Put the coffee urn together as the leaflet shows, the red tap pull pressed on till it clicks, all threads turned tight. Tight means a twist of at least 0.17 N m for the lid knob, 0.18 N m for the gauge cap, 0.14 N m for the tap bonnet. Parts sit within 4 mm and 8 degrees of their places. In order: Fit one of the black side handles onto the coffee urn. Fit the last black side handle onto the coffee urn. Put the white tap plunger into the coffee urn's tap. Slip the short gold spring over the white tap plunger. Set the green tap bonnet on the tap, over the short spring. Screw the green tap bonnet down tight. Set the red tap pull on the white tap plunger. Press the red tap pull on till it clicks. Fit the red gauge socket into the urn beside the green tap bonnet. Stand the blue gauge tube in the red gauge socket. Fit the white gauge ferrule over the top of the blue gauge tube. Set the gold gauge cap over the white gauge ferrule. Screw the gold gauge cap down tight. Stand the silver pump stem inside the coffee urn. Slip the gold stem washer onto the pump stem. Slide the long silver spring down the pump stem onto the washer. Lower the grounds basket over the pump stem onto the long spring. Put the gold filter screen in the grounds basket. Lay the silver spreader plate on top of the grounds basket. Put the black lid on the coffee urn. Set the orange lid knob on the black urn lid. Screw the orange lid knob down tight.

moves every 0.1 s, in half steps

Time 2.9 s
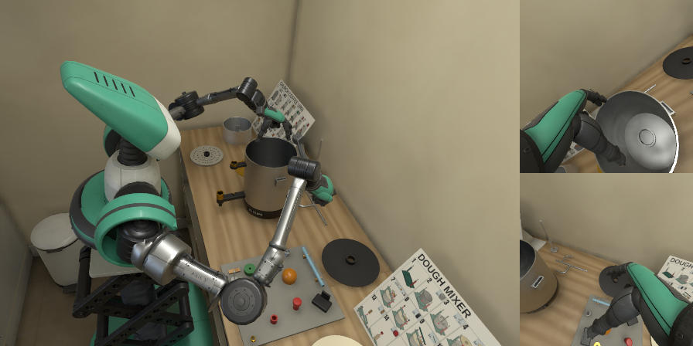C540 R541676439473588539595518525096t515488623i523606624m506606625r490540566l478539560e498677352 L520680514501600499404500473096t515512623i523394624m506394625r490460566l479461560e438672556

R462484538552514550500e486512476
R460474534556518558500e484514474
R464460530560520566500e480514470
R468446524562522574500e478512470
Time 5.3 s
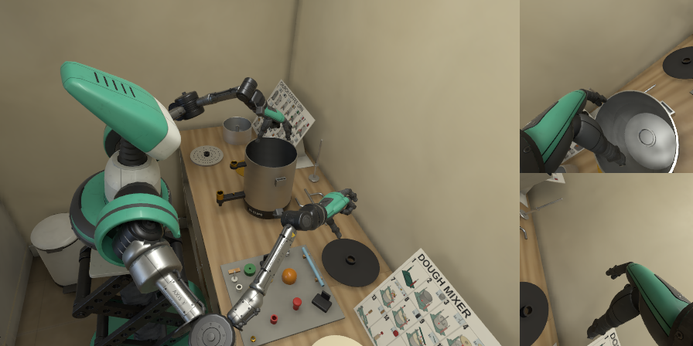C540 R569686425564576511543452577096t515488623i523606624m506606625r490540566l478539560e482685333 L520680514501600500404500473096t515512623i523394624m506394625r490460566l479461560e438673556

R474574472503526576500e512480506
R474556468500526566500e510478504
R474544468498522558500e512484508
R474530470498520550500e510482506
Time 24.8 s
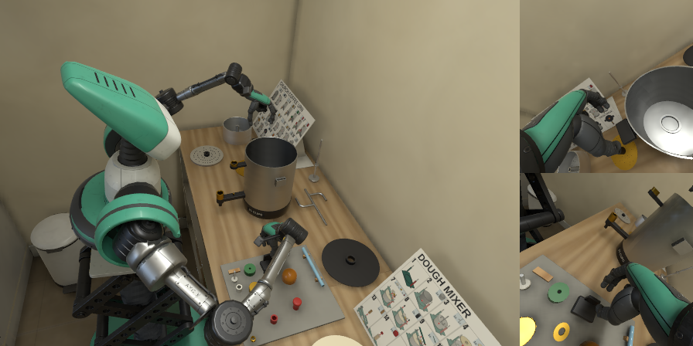C540 R519739437500600500463500593032t515523624i524570626m507571626r490540566l478539560e489692344 L509679542503600494405501468066t515494625i524413625m506413626r490460566l479461560e415675563

R496512494500498498500t500503500i500496499m500496499
R492526490t500505500i500494499m500494499
R492540492
R496542496t500504500i500496500m500496500
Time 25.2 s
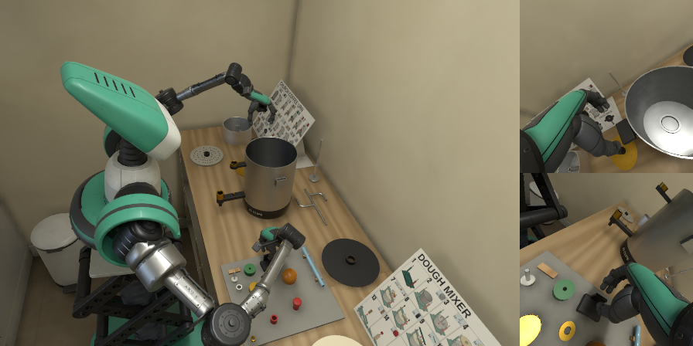C540 R518744435500600500462500592022t515528624i524565625m507565625r490540566l478539560e488694343 L509679542503600494405501468066t515494625i524413625m506413626r490460566l479461560e415675563

R500530500t500504500i500497500m500496500
R502512500t500504500i500497500m500496500
Rt500504500i500496500m500496500
Rt500504500m500496500
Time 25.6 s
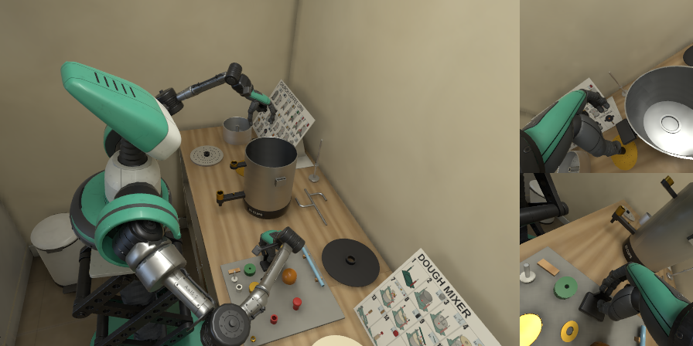C540 R518747436500600500462500592013t515533624i524560625m507561625r490540566l478539560e487695343 L509679542503600494405501468066t515494625i524413625m506413626r490460566l479461560e415675563

Rt500504500i500496500m500496500
Rt500504500i500496500m500496500
Rt500504500i500496500m500496500
Rt500504500i500496500m500496500
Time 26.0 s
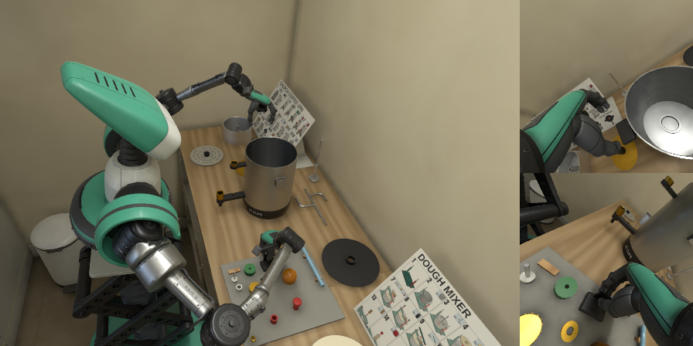C540 R518747435501600500462500592004t515537625i524556625m507556625r490540566l478539560e487695343 L509679542503600494405501468066t515494625i524413625m506413626r490460566l479461560e415675563

Rt499500500i500496500m500495500
Rt500503499i500499500m499499500
Rt501509497i499498499m499497498r500500498l501500498
Rt501516495i499496498m499496497r500500497
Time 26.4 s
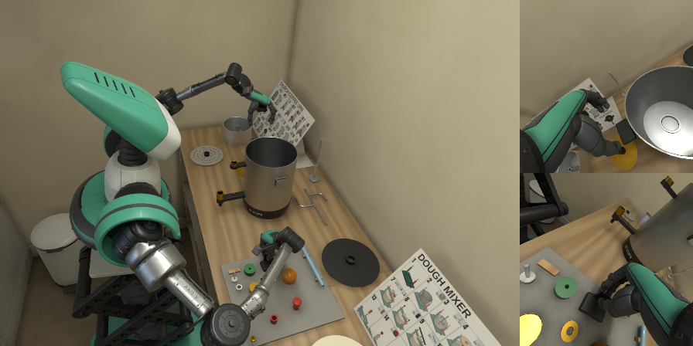C540 R518747436501600500462500592003t515537625i524555626m506555625r490540566l479539559e487695343 L509679542503600494405501468066t515494625i524413625m506413626r490460566l479461560e415675563

Rt501515495i499494498m500495497r500500497l501500497
R498488500t501514495i498493497m500493497r500500497
R498466500r500500497l501500498
R494442504502498494500r500500497l500500498
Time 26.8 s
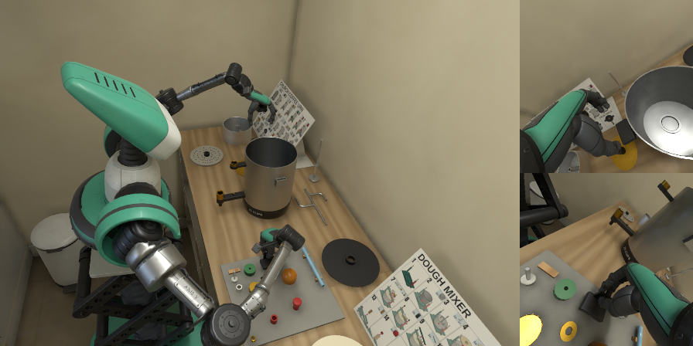C540 R518743435501600500462500592001t515539624i523555625m507555625r490540561l479539556e487694343 L509679542503600494405501468066t515494625i524413625m506413626r490460566l479461560e415675563

R484424512504496486500r500500497l500500498
R470432518508492474500
R464456522514486462500r500501497l500501498
R468486520520482454500
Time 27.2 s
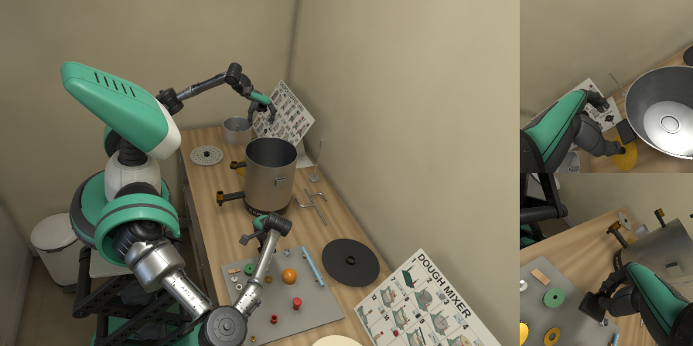C540 R513732439517598505457502590001t515539624i523555625m507555625r490540559l479540554e486690339 L509679542503600494405501468066t515494625i524413625m506413626r490460566l479461560e415675563

R478502514522480452500
R486510508524480456500r500501499l500501498
R490514504524480460500
R492514504520482464500
